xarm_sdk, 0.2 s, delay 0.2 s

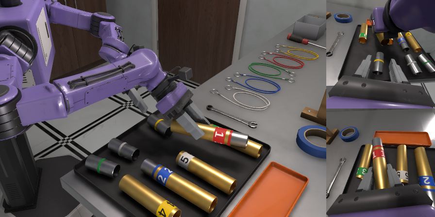R 541 -501 81, 59 -48 -65, -60 -80 6, 38. L 441 -361 81, 41 -77 -48, -88 -47 0, 52. Camera 322 -1074 553, 17 81 -56, 98 -21 0
right.set_servo_cartesian([541.2, -500.7, 80.9, 175.0, -49.3, -32.8])
right.set_gripper_position(340)
left.set_servo_cartesian([441.3, -361.0, 80.6, 179.7, -61.2, -61.6])
left.set_gripper_position(467)

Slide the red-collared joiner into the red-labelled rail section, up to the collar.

right.set_servo_cartesian([551.8, -507.6, 70.1, 179.2, -46.9, -49.9])
right.set_gripper_position(3)
left.set_servo_cartesian([441.2, -360.8, 80.9, 180.0, -61.2, -61.8])
